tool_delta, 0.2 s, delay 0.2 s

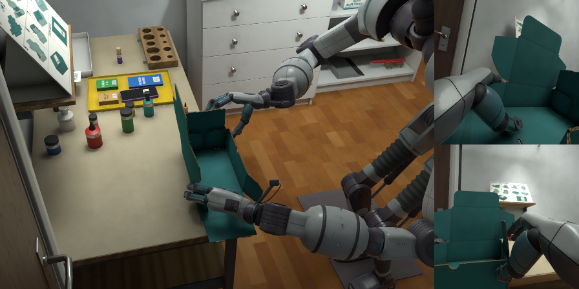R 41 1015 1272, -59 60 -55, -78 -60 19, 85, tips 21 5 153, 30 110 155, 6 110 154. L -7 1082 1018, -45 53 72, 88 42 24, 81, tips 34 -11 153, 30 -113 154, 6 -111 154. Base. Camera 1913, 2 66 76, 100 -2 0

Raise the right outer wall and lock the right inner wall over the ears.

R515504515527499464498t501502500i501500500m500500500 L495507506501499502506t488507500i500502500m500500500 B500500500
